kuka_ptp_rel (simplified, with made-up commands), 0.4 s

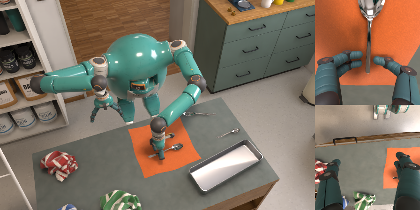R joints 119 95 -63 131 118 -98 -23, 360 -252 1006, 0 0 -100, 0 100 0, 126, tips 0 -75 146, 12 74 147, -12 74 147. L joints 123 27 -86 65 -78 84 64, 564 -49 869, 0 0 -100, 100 1 0, 22, tips 0 21 130, 12 -18 130, -12 -19 131. Torso joints 384. Base. Camera 1274 -280 2101, -62 20 -76, 32 95 -1

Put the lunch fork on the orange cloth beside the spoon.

L: PTP_REL {A1 0.62, A2 0.32, A3 0.33, A4 -0.01, A5 0.40, A6 0.70, A7 -0.15}
L: GRIP(24.1)
L: SET_middle({middle_x 0.0, middle_y -0.3, middle_z -1.0})
